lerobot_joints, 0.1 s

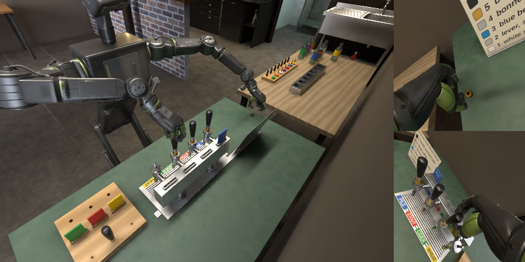R joints 117 34 -110 110 -100 53 -126, 490 -51 1070, 0 0 -100, 88 48 0, 25, tips 15 28 124, 24 69 125, 6 66 125, -10 40 66, -21 39 60. L joints 75 77 -101 65 99 -28 -1, 493 609 852, 0 -1 -100, -98 -21 0, 19, tips 17 -23 106, 17 -70 108, 6 -43 74, -10 -40 66, -22 -39 60. Torso joints 439. Base. Camera 903 -372 1590, -49 54 -69, 72 70 3
{"right_j1.pos": 117.5, "right_j2.pos": 33.8, "right_j3.pos": -110.4, "right_j4.pos": 110.1, "right_j5.pos": -100.1, "right_j6.pos": 53.3, "right_j7.pos": -125.7, "right_grip.pos": 26, "right_thumb_x.pos": 15.1, "right_thumb_y.pos": 27.7, "right_thumb_z.pos": 124.0, "right_index_x.pos": 24.1, "right_index_y.pos": 69.3, "right_index_z.pos": 125.3, "right_middle_x.pos": 5.8, "right_middle_y.pos": 66.3, "right_middle_z.pos": 125.2, "right_ring_x.pos": -9.7, "right_ring_y.pos": 40.0, "right_ring_z.pos": 65.6, "right_little_x.pos": -21.5, "right_little_y.pos": 38.9, "right_little_z.pos": 59.7, "left_j1.pos": 74.6, "left_j2.pos": 76.5, "left_j3.pos": -100.7, "left_j4.pos": 65.2, "left_j5.pos": 99.3, "left_j6.pos": -28.0, "left_j7.pos": -1.4, "left_grip.pos": 19, "left_thumb_x.pos": 16.8, "left_thumb_y.pos": -23.2, "left_thumb_z.pos": 106.4, "left_index_x.pos": 16.9, "left_index_y.pos": -70.2, "left_index_z.pos": 107.9, "left_middle_x.pos": 6.3, "left_middle_y.pos": -43.3, "left_middle_z.pos": 73.8, "left_ring_x.pos": -9.7, "left_ring_y.pos": -40.4, "left_ring_z.pos": 65.9, "left_little_x.pos": -21.7, "left_little_y.pos": -38.8, "left_little_z.pos": 59.6, "t1.pos": 438.6, "forward.pos": 0.0, "left.pos": 0.0, "turn_left.pos": 0.0}

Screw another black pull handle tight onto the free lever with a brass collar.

{"right_j1.pos": 114.3, "right_j2.pos": 36.8, "right_j3.pos": -107.8, "right_j4.pos": 105.8, "right_j5.pos": -86.7, "right_j6.pos": 47.4, "right_j7.pos": -155.3, "right_grip.pos": 24, "right_thumb_x.pos": 15.1, "right_thumb_y.pos": 30.7, "right_thumb_z.pos": 124.0, "right_index_x.pos": 23.3, "right_index_y.pos": 69.6, "right_index_z.pos": 125.1, "right_middle_x.pos": 6.8, "right_middle_y.pos": 67.9, "right_middle_z.pos": 125.0, "right_ring_x.pos": -9.7, "right_ring_y.pos": 40.0, "right_ring_z.pos": 65.7, "right_little_x.pos": -21.3, "right_little_y.pos": 39.0, "right_little_z.pos": 59.9, "left_j1.pos": 74.6, "left_j2.pos": 76.6, "left_j3.pos": -100.6, "left_j4.pos": 65.2, "left_j5.pos": 99.4, "left_j6.pos": -28.1, "left_j7.pos": -1.6, "left_grip.pos": 19, "left_thumb_x.pos": 16.8, "left_thumb_y.pos": -23.6, "left_thumb_z.pos": 106.4, "left_index_x.pos": 16.9, "left_index_y.pos": -70.3, "left_index_z.pos": 107.9, "left_middle_x.pos": 6.3, "left_middle_y.pos": -43.3, "left_middle_z.pos": 73.7, "left_ring_x.pos": -9.7, "left_ring_y.pos": -40.4, "left_ring_z.pos": 66.0, "left_little_x.pos": -21.3, "left_little_y.pos": -38.9, "left_little_z.pos": 59.1, "t1.pos": 437.8, "forward.pos": -0.1, "left.pos": 0.0, "turn_left.pos": 0.0}
